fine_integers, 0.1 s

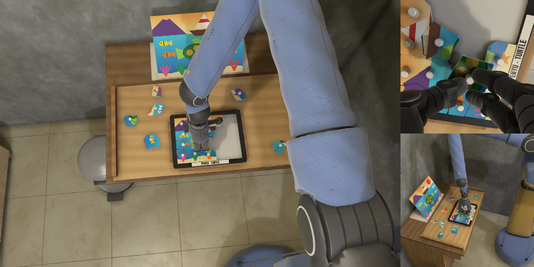R 268 -656 77, 0 0 -100, -7 100 0, 0, tips 0 -11 177, 15 15 178, -15 8 176. Base. Camera 322 -210 1348, -5 -35 -94, -99 14 0
26759,-65581,7708,-1027,31358,15,36,0,-1091,17686,1517,1544,17837,-1517,846,17643,0,0,0

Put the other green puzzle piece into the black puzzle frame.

24971,-66012,6972,-1166,31361,31,0,0,-667,17541,1517,1018,17656,-1517,854,17639,-8,7,-2
